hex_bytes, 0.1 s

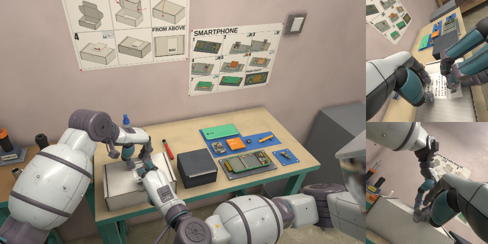R -108 604 487, -40 56 73, -27 -83 49, 17, tips 21 39 153, 30 76 155, 6 76 154. L -143 616 574, -2 100 5, -70 3 -71, 25, tips 21 -34 153, 30 -79 155, 6 -80 154. Base. Camera 712, 1 61 79, 100 -2 0

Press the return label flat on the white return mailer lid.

8117E37D7800800800E388067F27FC800800800800800800800800800800800800D06800800800800800800800800800800800800
